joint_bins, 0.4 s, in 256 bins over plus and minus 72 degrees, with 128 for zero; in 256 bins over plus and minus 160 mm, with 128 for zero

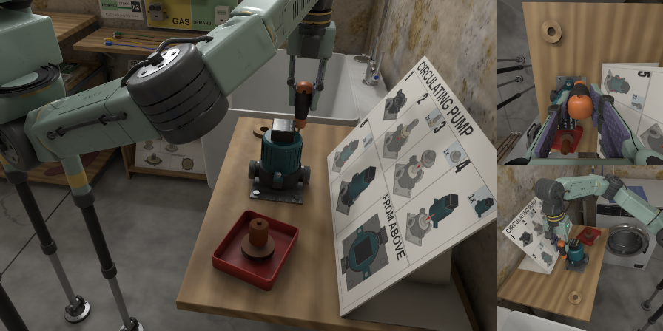R joints 10 114 -74 87 -67 106 -22, 624 316 178, 0 0 -100, 96 27 0, 31. Torso joints 603. Base. Camera 790 -364 511, -31 74 -60, 92 40 2

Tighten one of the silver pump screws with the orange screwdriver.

123 126 135 120 124 137 74 46 128 128 128 128
